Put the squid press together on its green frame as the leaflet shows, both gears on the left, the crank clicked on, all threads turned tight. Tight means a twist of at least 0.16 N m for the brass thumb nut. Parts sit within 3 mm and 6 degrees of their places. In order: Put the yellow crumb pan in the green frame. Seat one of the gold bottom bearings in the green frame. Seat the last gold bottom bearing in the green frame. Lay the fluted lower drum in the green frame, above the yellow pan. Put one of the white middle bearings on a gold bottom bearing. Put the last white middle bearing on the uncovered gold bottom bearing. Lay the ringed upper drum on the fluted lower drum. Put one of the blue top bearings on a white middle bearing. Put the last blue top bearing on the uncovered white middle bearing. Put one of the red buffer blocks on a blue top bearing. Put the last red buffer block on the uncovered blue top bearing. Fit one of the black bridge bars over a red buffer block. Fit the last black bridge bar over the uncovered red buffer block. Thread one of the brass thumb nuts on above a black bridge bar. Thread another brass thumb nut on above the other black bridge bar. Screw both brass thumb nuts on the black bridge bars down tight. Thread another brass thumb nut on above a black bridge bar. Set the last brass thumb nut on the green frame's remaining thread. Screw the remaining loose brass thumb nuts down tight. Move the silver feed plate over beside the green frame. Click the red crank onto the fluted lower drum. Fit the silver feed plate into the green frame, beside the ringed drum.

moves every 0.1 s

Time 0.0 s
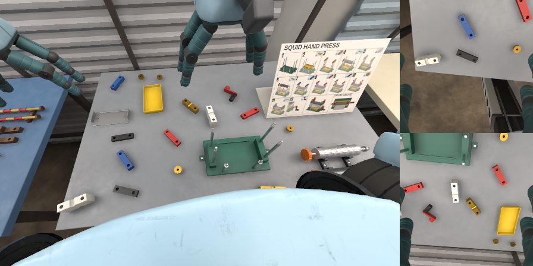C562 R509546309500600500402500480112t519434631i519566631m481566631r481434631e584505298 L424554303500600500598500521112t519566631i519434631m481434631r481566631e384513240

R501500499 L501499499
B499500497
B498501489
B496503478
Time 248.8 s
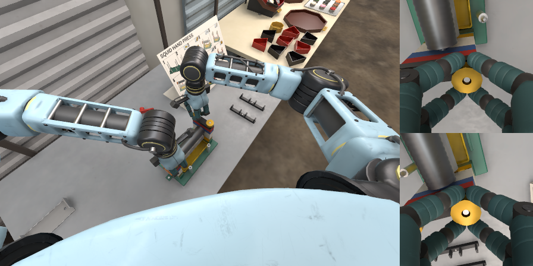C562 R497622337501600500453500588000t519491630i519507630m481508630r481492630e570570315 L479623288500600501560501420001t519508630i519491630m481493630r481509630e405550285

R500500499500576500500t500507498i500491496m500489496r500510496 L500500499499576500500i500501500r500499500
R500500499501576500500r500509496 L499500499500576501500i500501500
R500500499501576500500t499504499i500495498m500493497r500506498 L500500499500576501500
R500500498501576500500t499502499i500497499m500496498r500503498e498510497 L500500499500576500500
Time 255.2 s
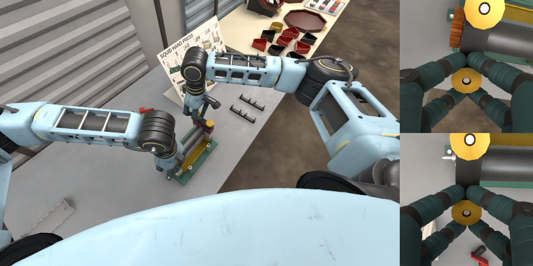C562 R497623337500600500433500426001t519491631i519508630m481509630r481492630e571564317 L479623288500600501555500584000t519508630i519492630m481493630r481508630e404558283

R500500499501576500500 L499499499500576500500t499499500i500503499m500502499r500496499
R500500499501576500500i500501501r500499501e499506499 L499499499499576500500t499500500i500502499m500501500r500497499
R500500499500576500500 L499500499500577501500i500501499m500500501r500498499
R500500499500576500500 L499500499500577501500t500501500i500501500r500499499
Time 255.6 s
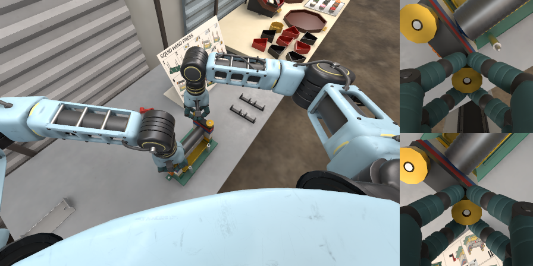C562 R498622337500600500400500501001t519490631i519508630m481510631r481492630e571566316 L479623288500600500599500514000t519508630i519492630m481493630r481509630e404554284

R500500499500576500500 L499500499500577500500i500499500m500499500r500499500
R500501499500576500500i500501500 L499500499499576500500r500499500e503487502
R500501499501576500500 L499500499499576500500m500498500
R500501499501576500500e498507498 L499499499500576500500
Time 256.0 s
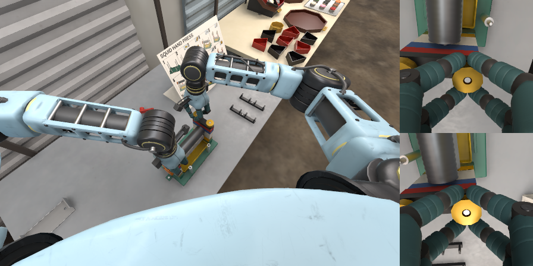C562 R498623337500600500435501576001t519490631i519508630m481510631r481492631e570570315 L479623288500600500575500434001t519509630i519492630m481493630r481510631e405550285

R500500499501576500500 L500500499500576500500r500499500
R500500499500576500500 L499500499500576500500
R500500499500576500500 L499500498500576501500
R500500499501577500500 L499500498500576501500
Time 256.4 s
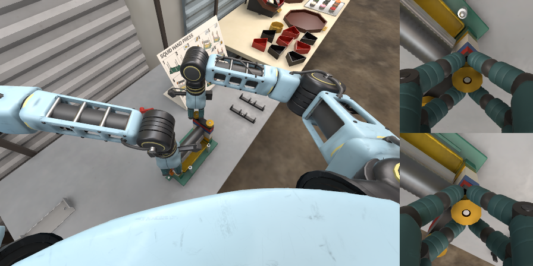C562 R497623337500600500515500599001t519490631i519508630m481510631r481491631e570573314 L479623288500600501500501400001t519508630i519491630m481492630r481510631e405547285

R500500499501577500500e497509497 L499500499500576501500
R500500499501576500500 L499500499499576500500
R500500499501573500500i500502501r500499500 L499500499499573500500t499502501i500500501m500499501r500501500
R500500499500569500500t500497500i500505501m500503500r500496500 L499500499500569500500t499505501i500497501m500496501r500504500
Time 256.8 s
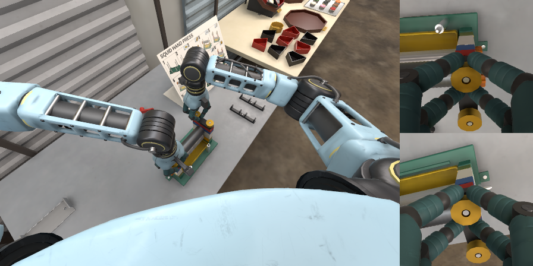C562 R498623337500600500584500554002t519490631i519508630m481510631r481491631e569576313 L479623288500600500425500433002t519508630i519490631m481491630r481509631e406545285

R500500499500545500500t500494500i500508501m500506501r500493500 L499500499500544501500t499507501i500494500m500493501r500507500
R500500499500506500500t500493500i500508501m500507501r500492501 L499500499500506501500t500507500i500494500m500492500r500507500
R500500499500469499500i500507500r500493500 L500500499500469500500t500505500i500494500m500493500e500502500
R500499499500444500500i500504500m500503500r500496500 L500500499500444500500
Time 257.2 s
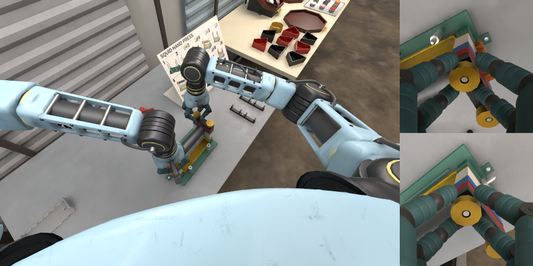C562 R498623337500600500594500533016t519484631i519516631m481515631r481484631e569578312 L479623288500600500412500452016t519516631i519484631m481484631r481516631e406545285

R500499499500431500500i500501500r500499500e502487505 L500500499500431500500i500499500m500499500
R500499499500426500500 L500499499500426500500
R500499498500425500500 L500499499501425500500
R500500499500424500500 L501500498501425499500
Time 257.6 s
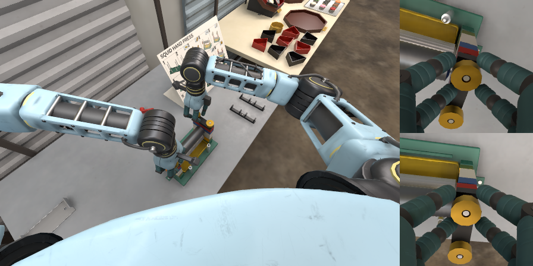C562 R498623337501600500542499591018t519483631i519517631m481517631r481483631e570574314 L479623288499600500472500404018t519517631i519483631m481483631r481517631e406547285

R500499499499424500500 L500500498501424499500
R500500499499424500500e501489504 L500500499501424500500e498507498
R500499499499424500500 L500500499500424500500
R501500499499424500500 L500499499500424500500
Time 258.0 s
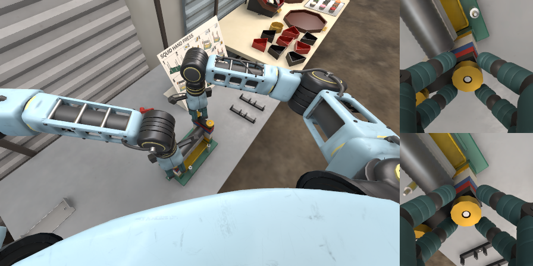C562 R498623337501600500460500592018t519483631i519517631m481517631r481483631e570571315 L479623288500600500554500416018t519517631i519483631m481483631r481517631e405550285

R501499499500424500500 L500499499501424500500
R500499499500425500500e501490503 L500500498501424500500
R500499499500425500500 L500500499501424500500
R500499499499424500500 L500500499501424500500e497509498
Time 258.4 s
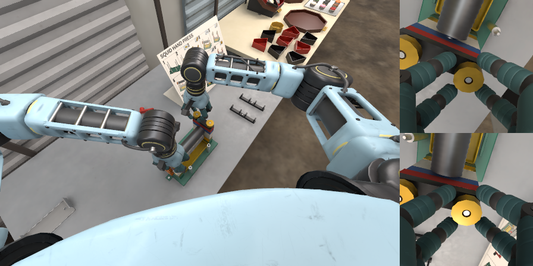C562 R498623337500600501405500530018t519483631i519517631m481517631r481483631e571567316 L478623288500600500599500485018t519517631i519483631m481483631r481517631e404553284

R500499499499424500500 L501500499501424500500
R500500499499424500500 L501500499500424500500
R500500499500424500500 L501500499500424499500
R500499498500424500500 L500500499500424499500e498509497
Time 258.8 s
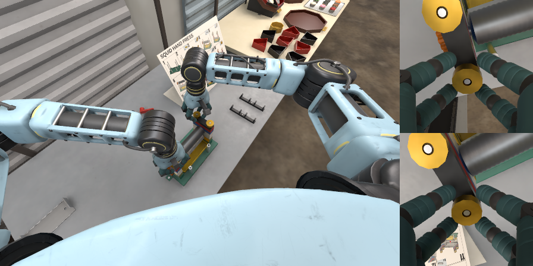C562 R498623337500600500410500457018t519483631i519517631m481517631r481483631e571565316 L479623288500600500583500556018t519517631i519483631m481483631r481517631e404557283

R500499498500424500500e498490503 L500499499501424500500
R500499498500424500500 L500500498500424500500
R500499499500424500500 L500500498500424500500
R501500499500424500500 L500500499500424500500
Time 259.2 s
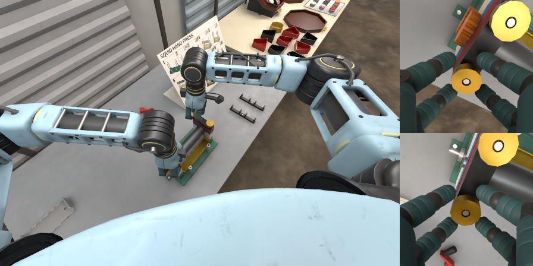C562 R498623337500600500483500401018t519483631i519517631m481517631r481483631e571562317 L479623288500600500501500600018t519517631i519483631m481483631r481517631e403560282

R501499499500424500500t500505500i500495500m500495500r500505500 L500500499500424500500t500495500i500505500m500505500r500495500
R501500499500424500500 L500499499500424500500
R500500499500427500500t500505500i500495500m500495500r500505500e497493502 L500500499500427500500t500495500i500505500r500495500
R500499499500431500500t500502499i500496499m500497499r500503499 L500500499501431500500t500499499i500503499m500502499r500498499
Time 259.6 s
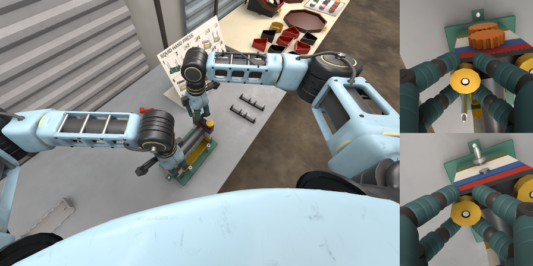C562 R498623337501600500563500422009t519487631i519513631m481513631r481487631e571561317 L479623288500600500426500567009t519513631i519487631m481487631r481513631e403564281

R500499499500446500500t500506498i500491497m500492497r500508497 L500500499501446500500t500496498i500507497m500507497r500494497
R500499499500466500500t500508497i500487495m500487495r500513495 L500499499500466500500t500493497i500511495m500511495r500489495
Rt500508497i500487495m500488495r500513495 Lt500492497i500512495m500513495r500489495
hold
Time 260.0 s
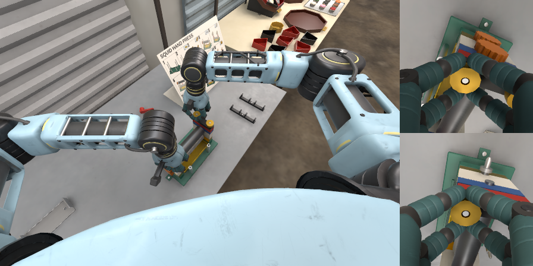C562 R498623337501600500591499459000t519492629i519507630m481507629r481492630e571560317 L479623288500600500403500526000t519507629i519492629m481491629r481507628e403567280

Rt500504499i500493497m500493497r500508497 Lt500498499i500507497m500507497r500494498
Rt499502499i500496498m500496498r500505498 Lt500499500i500505498m500505498r500496499
R500499499500503500500t499501500i500497499m500497499r500504499 L499499499501503500500t500496499i500509496m500509496r500492497
R500499499500518500500t499500500i500498499m500498499r500503499 L499499499500520500500t500490495i500519490m500518490r500482491e499493502
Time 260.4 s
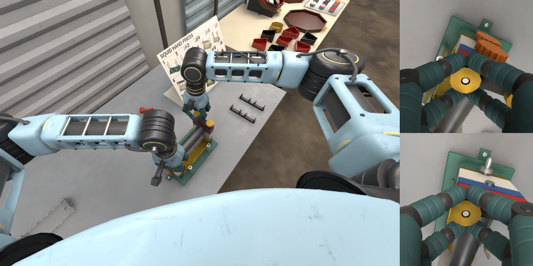C562 R498623337501600500592500461000t519493629i519506630m481507629r481493630e571560317 L479623288500600500403500524000t519507629i519492629m481492629r481507629e403567280

R500499499500536500500i500499500m500499500r500502500 L500500499500539500500t500486492i500525485m500524486r500477486
R500499499500554500500r500502499 L500499499500558500500t500488494i500523487m500522488r500479488
R500499499501564500500 L499499499500569500500t499491496i500519489m500517491r500483491
R500500499501570499500t500500501i500499500r500501500e500504499 L499499499500575500500t499495498i500516492m500514493r500486493
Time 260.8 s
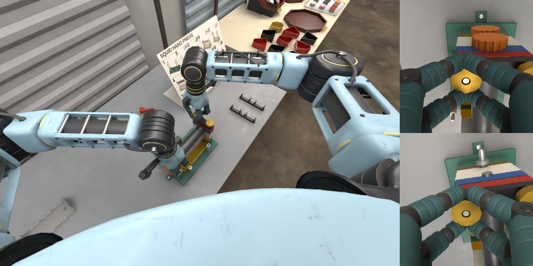C562 R498623337500600500561500421000t519492630i519507630m481508630r481493630e571561317 L479623288500600500429500570000t520502627i519495629m481496628r481504628e403564281

R500500499500572500500i500501500m500499500 L499499499500578501500t499497499i500512494m500510495r500489495
R500500499500573500500r500500501 L499499499500579501500t499500501i500508497m500507498r500493497
R500500499500573500500t500499500 L499499499500579501500t499502501i500505498m500504499r500496498e501484504
R500500499500573499500m500499500r500499500 L498500499500579500500t499502501i500503498m500502499r500498499
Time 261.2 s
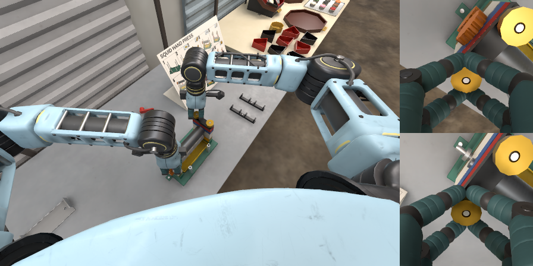C562 R497623337500600500485500401000t519492631i519508630m481508630r481492631e571563317 L479623288500600500508500600000t520504628i519494630m481495629r481506629e403560283

R500500499500573500500i500501500m500501500e500504499 L498500499500579500500t499503501i500502499m500501500r500499500
R500500499500573500500 L498500499500579501500i500501499m500499500r500499500
R500500499500573500500 L499500499500579501500t499503502i500500501m500498501r500500501
R500500499500573500500 L499500500500579501500t499503502
